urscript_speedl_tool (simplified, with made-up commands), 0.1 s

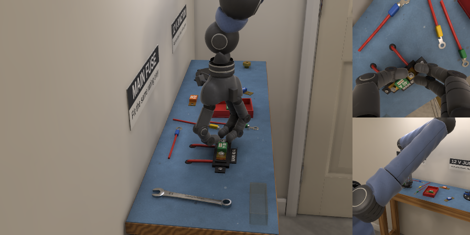R 94 527 938, 0 100 -1, 81 0 58, 12, tips 0 -18 159, 15 16 160, -15 16 160. Camera 550, -1 44 90, 100 3 0

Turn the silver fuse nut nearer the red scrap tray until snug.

speedl(in_tool([0.000, 0.000, 0.000, 0.00, 0.00, 0.00]), a=5)
rq_move(247)
set_thumb([0.000, 0.000, 0.000])
set_index([0.000, -0.013, -0.001])
set_middle([0.000, 0.000, 0.000])
